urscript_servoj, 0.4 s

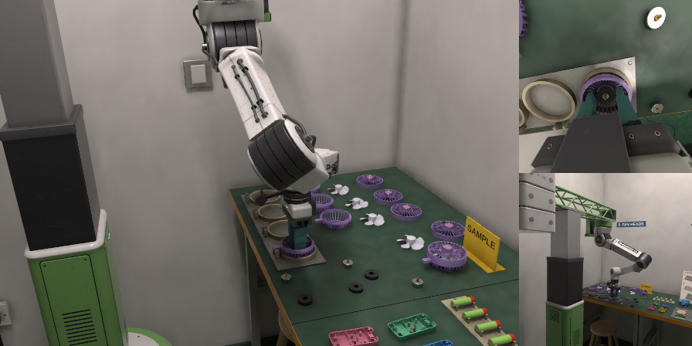R joints 92 72 -142 135 -142 73 -119, 453 -58 35, 0 0 -100, 0 -100 0, 38. Torso joints 529. Base. Camera 129 -1095 672, 20 90 -38, 97 -24 -4
servoj([1.6110, 1.2525, -2.4750, 2.3643, -2.4806, 1.2671, -2.0778])
rq_move(151)
set_torso([0.529])
set_base([0.000, 0.000, 0.0000])

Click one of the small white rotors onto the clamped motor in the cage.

servoj([1.5637, 1.3207, -2.3117, 2.4280, -2.3154, 1.3283, -2.0802])
rq_move(162)
set_base([0.000, 0.000, 0.0001])
